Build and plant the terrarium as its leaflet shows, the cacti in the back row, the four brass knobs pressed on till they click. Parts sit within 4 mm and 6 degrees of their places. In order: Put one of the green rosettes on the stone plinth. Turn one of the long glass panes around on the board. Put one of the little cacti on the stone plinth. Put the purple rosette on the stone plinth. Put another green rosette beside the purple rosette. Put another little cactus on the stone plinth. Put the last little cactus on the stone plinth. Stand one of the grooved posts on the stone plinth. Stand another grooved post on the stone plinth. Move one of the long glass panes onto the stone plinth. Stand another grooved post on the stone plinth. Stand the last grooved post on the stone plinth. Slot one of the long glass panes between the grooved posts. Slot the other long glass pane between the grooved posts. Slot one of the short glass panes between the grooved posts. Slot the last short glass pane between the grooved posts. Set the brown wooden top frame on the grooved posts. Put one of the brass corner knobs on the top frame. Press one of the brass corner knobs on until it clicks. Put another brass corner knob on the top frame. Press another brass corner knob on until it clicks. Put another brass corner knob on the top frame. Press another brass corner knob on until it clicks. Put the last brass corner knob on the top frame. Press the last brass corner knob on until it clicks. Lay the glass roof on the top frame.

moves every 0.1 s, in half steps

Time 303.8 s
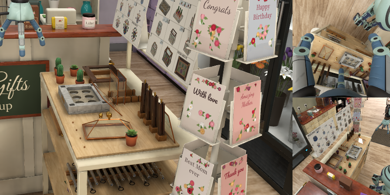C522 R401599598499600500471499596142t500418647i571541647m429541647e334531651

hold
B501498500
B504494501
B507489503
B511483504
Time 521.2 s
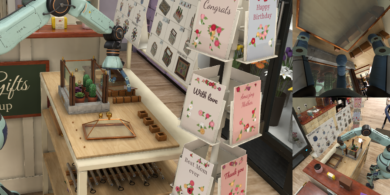C522 R473673703503595468558472423111t500410643i569540646m518490595e415574671

R508496491496486502500
R505498497499494501500
Rt500501500
hold
hold
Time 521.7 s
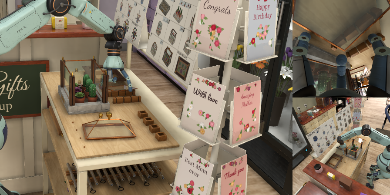C522 R474673702504595468563472427109t500412644i569540646m518490595e415574670

R500490500
R500480500
R500476500
R499482499
R500490500
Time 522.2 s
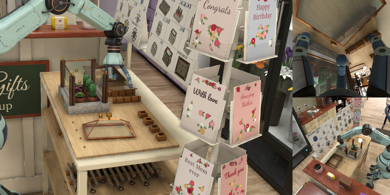C522 R474669702504595468563472427109t500412644i569540646m518490595e414572669

hold
hold
hold
Rt500501500i507504496
hold
Rt500502500i507504496
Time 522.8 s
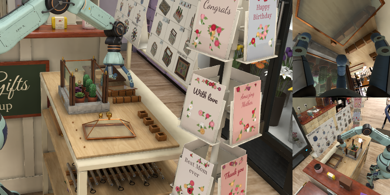C522 R474668702504595468563472427113t500413644i575543643m518490595e414571669

Rt500502501i507504496
Rt500503501i506504497
Rt500503501i505503497
Ri504502498
Rt500503501i504502498
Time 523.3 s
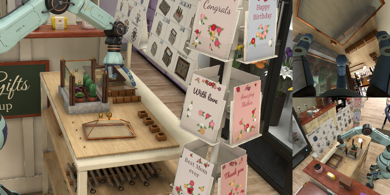C522 R474668702504595468563472427116t500418645i583548639m518490595e414571669

Rt500504501i503502498
Rt500506501i503502498
Rt500505501i503502498
Rt500505501
R499500501t500505500
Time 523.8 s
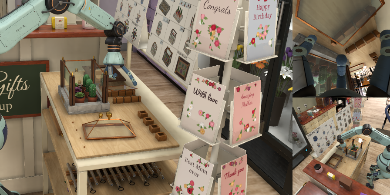C522 R474668702504595468563472427114t500426647i588551636m518490595e414571669

R496502504501506499500t500505500
R495504509503514500500t500504500
R493506517504522498500
R491508522507528498500
R487508523508532497500
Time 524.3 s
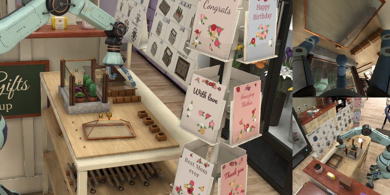C522 R472670706500596471548475416111t500431647i588551636m518490595e414573671

R487508523508534497500t500501500
R487508526508536499500
R487508526508534499500
R489508525508532497500
R489508522507530498500
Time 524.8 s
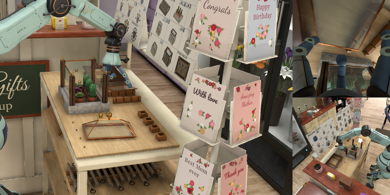C522 R468672713495598479519480404111t500431647i588551636m518490595e415575672

R490506518506524500500
R494506510504516498500
R498502506
hold
R500500500
hold
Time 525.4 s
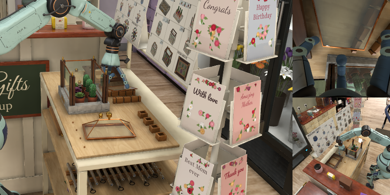C522 R467673715494598482509482402111t500431647i588551636m518490595e414575672

hold
R492508501501504496500
R485516502499508492500
R486522501499506492500
R494522500
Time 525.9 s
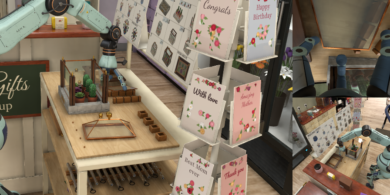C522 R465676715498598482504482402111t500432647i588551636m518490595e413574673

R499514501
Rt500498499
hold
Rt500497499
hold
Rt500498499
hold
R501500499499494501500t500498499
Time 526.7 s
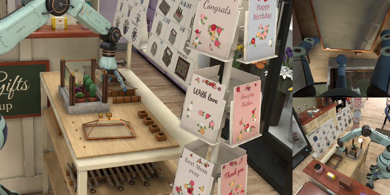C522 R465678715498598482505483402111t500431646i588551636m518490595e413574673

R505500497497488503500
R510500495497482503500
R514500493496476504500
R514498491496472504500t500499499
R513498488496472504500
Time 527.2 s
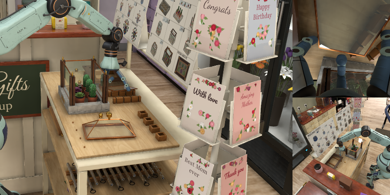C522 R468677714498598479526481405113t500428644i588551636m518490595e414576673

R512498484495474503500t500499499
R510498480495476503500
R509498478496476502500t500499499
R509498481496478502500
R508498485496482502500t500500499
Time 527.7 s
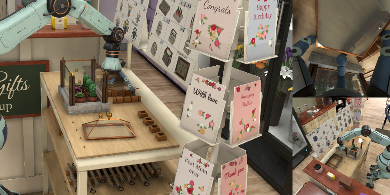C522 R470677708500597475546478414115t500426643i588551636m518490595e415575672

R504498490497488500500
hold
R501500499
hold
hold
hold
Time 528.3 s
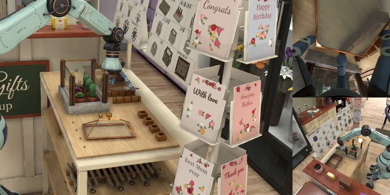C522 R471676708501597474549477416115t500426642i588551636m518490595e415575671

R504500496499492501500
R509498490499486501500
R515498486497480503500
R518496486497476503500
R516498490497478503500
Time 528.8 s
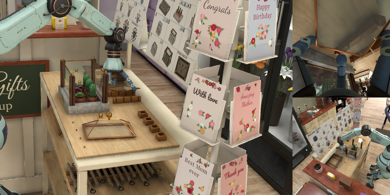C522 R474676705503596473561477424115t500425642i588551636m518490595e416575670

R512498495497484503500
hold
hold
R500500500
hold
hold
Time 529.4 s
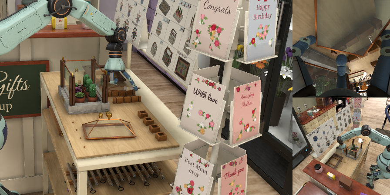C522 R475676704503596472567477429115t500425642i588551636m518490595e416575670

R501498496499494501500
R504496490499486501500
R506496484497478503500
R507496483496472504500
R510494482495470506500
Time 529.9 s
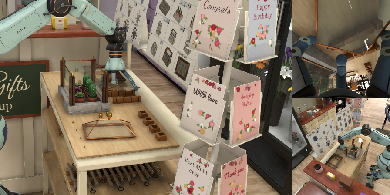C522 R477675701506596471579478443115t500425642i588551636m518490595e416574669

R509494484495472506500
R506496487496478504500i499499501
R505498491496486502500
Ri499498501
R501500499500498500500
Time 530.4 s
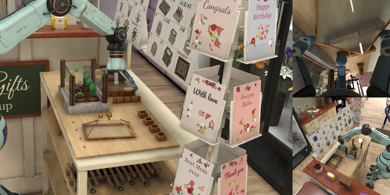C522 R478674699508595469587478455115t500425642i588550636m518490595e416573668

R500500500
hold
hold
R498502506500506500500i500500501
R494502510500514497500
R491504516501520496500i499501501
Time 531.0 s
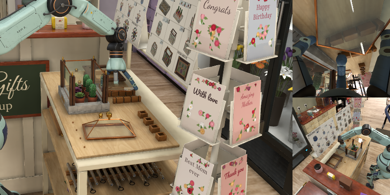C522 R478674700507595469584478451115t500426642i589551636m518490595e416574669

R491502519502524494500i501502498
R494488516502518494500i502502498
R495470509500510497500
R497462503500504500500i500499500
R500466500i501500499
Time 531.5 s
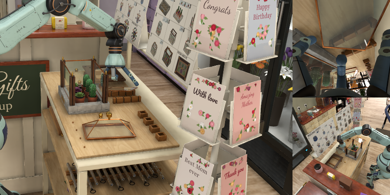C522 R476669703506595469576476440116t500426642i590553635m518490595e415572670

R501480499i501500499
Ri499499501
Ri498499501
hold
Rt500510503i496498503m498500505
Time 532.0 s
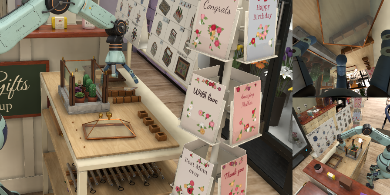C522 R476667703506595469576476440114t500427642i588551635m518490595e414571669

Ri493496505m498501506
Rt500510502m498501506
Rt500510502i493496505m498501506
Rt500510501i493496504m497501506
Rt500510501i493496504m497502506
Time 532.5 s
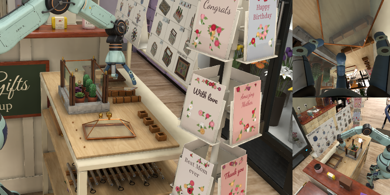C522 R476667703506595469576476440092t500444646i578545643m514491605e414571669

Rt500510501i493496504m497502506
Rt500510501i493496504m497502506
Rt500510500i493496504m497502506
Rt500510499i493495503m497502505
Ri493495503m496502506
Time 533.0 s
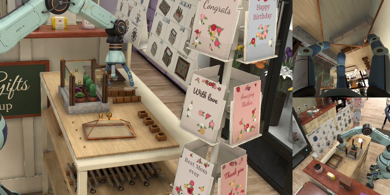C522 R476667703506595469576476440070t500460646i567539648m510494614e414571669

Rt500505499i492496503m496502506
Rt500503499i492496502m496502505
Rt500477501i501501497m475514525
R501500499507500498500t500478501i498499497m465520529
R504500498514500496500t500483500i497498497
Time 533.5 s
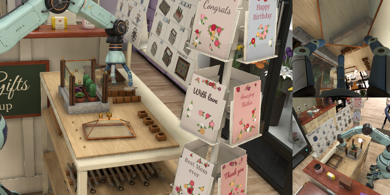C522 R477667703507596473576477439082t500443647i560535648m483510643e414571668

R505500494524500494500t500494500i493496499m483510508
R507500493531500492500i492495499
R509498492535500491500t500503500i491495500m498501500
R508500494536498492500t500508499i490494500
R509502492536498492500t500512499i490494500
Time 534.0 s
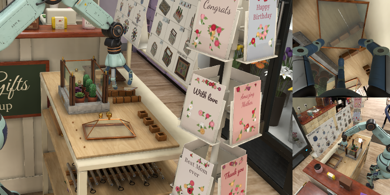C522 R479667702514599502576491435077t500446647i547527647m472516647e411560659

R509502492538500491500t500512500i490494500
R508500491538500491500t500512500i490494500
R508500491536500492500t500512500i490494500
R508502491535500494500t500512500i489494500
R508504491531500492500t500502499i497498499m503499499
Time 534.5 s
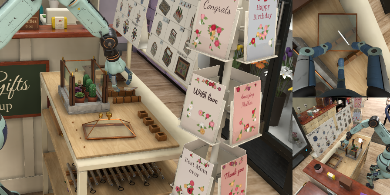C522 R481668701521592534575508435053t500465647i532519647m472516647e410554649

R507504493525500493500t500509497i487493496m513493495
R507502495517500496500t500503499i496498499m503498499
R504500498508500497500t500511498i488493497m510494497
Rt500499502i502501502m493504503
hold
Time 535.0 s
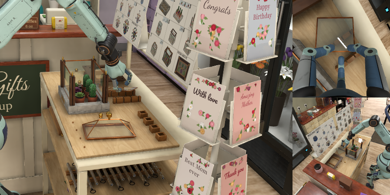C522 R482668701524587544576512436039t500471646i524514645m478512645e411554646

hold
hold
hold
hold
R499512510501498501500
R501526520501496501500
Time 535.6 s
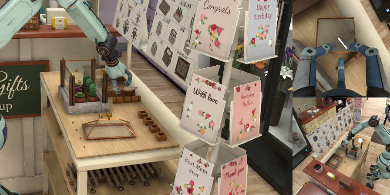C522 R482669702523587545576513437047t500468647i528516647m473516647e412554646

R504526525499496501500
R506518529
R506508529501498501500
R509496526502500504500
R508478521502500510500
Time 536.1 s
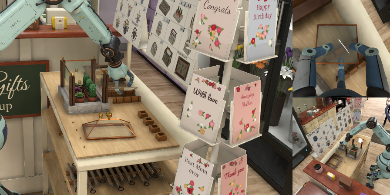C522 R484672709519587545577515438047t500468647i528516647m473516647e415559650

R507462517504500514500
R510456516504500514500
R510458519502500513500m500500499
R503462524501500508500
R495464527
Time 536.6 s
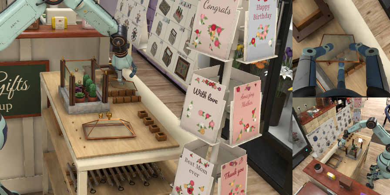C522 R485661715511588546575523438048t500468647i528516647m472516646e415559651

R489470528
R487478523
R494488513
hold
hold
hold
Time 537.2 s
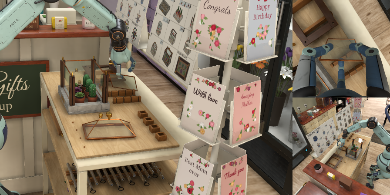C522 R483657718511588546575523438048t500468647i528516647m472516646e412558652

hold
Rt500508503i494496502
hold
Rt500510501i494496501
Rt500515498i493496501
Rt500514497i492496500
